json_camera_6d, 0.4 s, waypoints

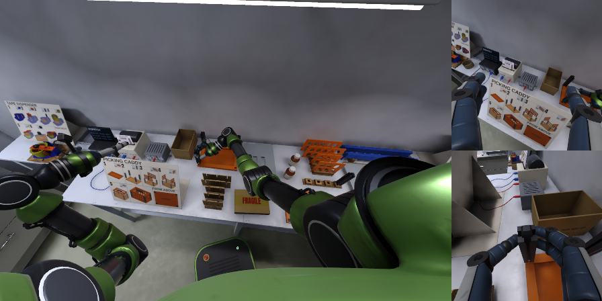R -176 13 928, -83 17 52, 18 -82 55, 19, tips 0 -18 144, 12 18 146, -12 19 146. L -442 -8 538, -21 -35 91, 97 -19 14, 126, tips 0 75 145, 12 -74 147, -12 -74 147. Base. Camera 922, 0 -58 -81
{"right": {"position": [-0.176, 0.013, 0.928], "rotation": [-0.523, -0.551, -0.650, 0.176, -0.816, 0.551], "gripper": 0.019, "thumb": [0.000, -0.018, 0.144], "index": [0.012, 0.018, 0.146], "middle": [-0.012, 0.019, 0.146]}, "left": {"position": [-0.442, -0.008, 0.538], "rotation": [-0.127, -0.915, -0.382, 0.970, -0.194, 0.144], "gripper": 0.126, "thumb": [0.000, 0.075, 0.145], "index": [0.012, -0.074, 0.147], "middle": [-0.012, -0.074, 0.147]}, "base": [0.000, 0.000, 0.000]}

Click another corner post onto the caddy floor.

{"right": {"position": [-0.176, 0.016, 0.933], "rotation": [-0.528, -0.552, -0.646, 0.183, -0.816, 0.548], "gripper": 0.004, "thumb": [0.000, 0.014, 0.128], "index": [0.012, -0.011, 0.131], "middle": [-0.012, -0.010, 0.133]}, "left": {"position": [-0.442, -0.008, 0.538], "rotation": [-0.127, -0.915, -0.382, 0.970, -0.194, 0.144], "gripper": 0.126, "thumb": [0.000, 0.075, 0.145], "index": [0.012, -0.074, 0.147], "middle": [-0.012, -0.074, 0.147]}, "base": [0.000, 0.000, 0.000]}
